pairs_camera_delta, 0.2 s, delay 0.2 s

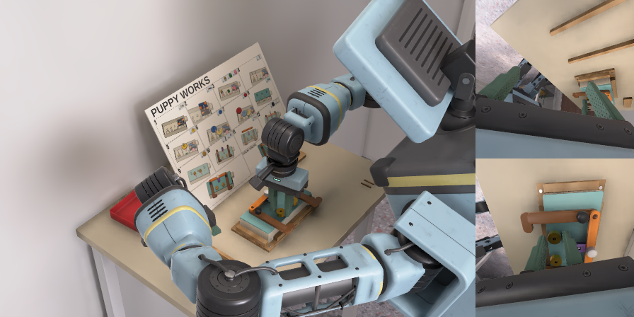R 101 116 1447, 2 78 63, -87 -30 40, 27. L -42 192 1283, 51 63 59, -14 -61 78, 110. Base. Camera 1068, -1 -78 -63

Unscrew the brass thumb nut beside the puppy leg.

R: position x=+1 y=+3 z=+1 rotation rx=+0.6 ry=+25.2 rz=+20.5 | L: position x=+0 y=+0 z=+0 | base forward=+0 left=+0 turn_left=+0.0
